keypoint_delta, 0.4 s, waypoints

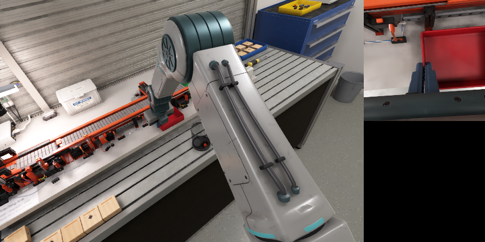R -161 566 606, -22 92 32, 82 0 58, 2. Camera 591, -7 68 73, 99 10 0

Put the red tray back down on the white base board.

R500500500489500493511500508
